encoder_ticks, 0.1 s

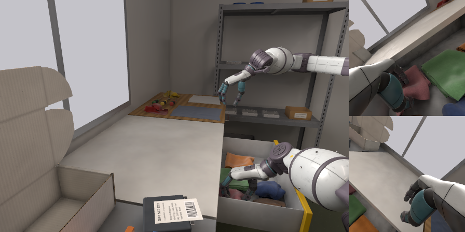R joints 120 64 -85 118 60 -63 50, 743 -237 992, 10 2 -99, 97 20 10, 32, tips 21 32 153, 30 84 155, 6 84 155. L joints 92 50 -91 117 16 -67 83, 694 133 704, 14 0 -99, -99 3 -14, 41, tips 22 -27 153, 29 -89 154, 6 -89 154. Torso joints 375. Base. Camera 769 898 1273, 22 -92 -31, -97 -23 1
3410,2772,1084,3393,2728,1330,2612,32,21,32,153,30,84,155,6,84,155,3100,2613,1010,3384,2231,1283,2996,41,22,-27,153,29,-89,154,6,-89,154,375,0,0,2048

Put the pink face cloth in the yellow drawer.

3408,2772,1083,3393,2727,1331,2612,32,21,31,153,30,84,155,6,85,154,3096,2612,1010,3380,2228,1286,2998,41,21,-27,153,29,-89,154,6,-89,154,376,0,0,2048
